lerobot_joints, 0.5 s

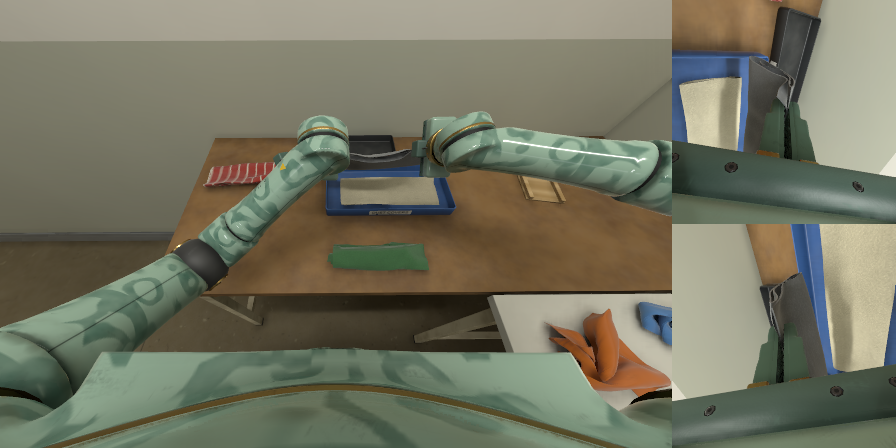R joints 85 48 -91 115 55 -84 12, 580 -204 178, 74 -1 -68, -68 -2 -74, 3. L joints 48 3 -48 102 35 -116 -4, 573 19 178, 74 0 -67, 67 -1 74, 3. Torso joints 325. Base. Head 0 58. Camera 140 -1 546, 53 0 -85, 0 -100 0
{"right_j1.pos": 84.6, "right_j2.pos": 48.2, "right_j3.pos": -90.6, "right_j4.pos": 115.3, "right_j5.pos": 55.2, "right_j6.pos": -83.6, "right_j7.pos": 11.8, "right_grip.pos": 3, "left_j1.pos": 48.0, "left_j2.pos": 2.9, "left_j3.pos": -48.3, "left_j4.pos": 101.7, "left_j5.pos": 35.2, "left_j6.pos": -116.3, "left_j7.pos": -3.7, "left_grip.pos": 3, "t1.pos": 325.1, "forward.pos": 0.0, "left.pos": 0.0, "turn_left.pos": 0.0, "pan.pos": 0.1, "tilt.pos": 58.0}

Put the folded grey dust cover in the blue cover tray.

{"right_j1.pos": 84.7, "right_j2.pos": 48.1, "right_j3.pos": -90.6, "right_j4.pos": 115.2, "right_j5.pos": 55.4, "right_j6.pos": -83.7, "right_j7.pos": 11.8, "right_grip.pos": 0, "left_j1.pos": 47.9, "left_j2.pos": 3.0, "left_j3.pos": -48.2, "left_j4.pos": 101.8, "left_j5.pos": 35.3, "left_j6.pos": -116.2, "left_j7.pos": -3.8, "left_grip.pos": 0, "t1.pos": 325.2, "forward.pos": 29.1, "left.pos": -43.8, "turn_left.pos": 0.0, "pan.pos": 0.2, "tilt.pos": 58.0}
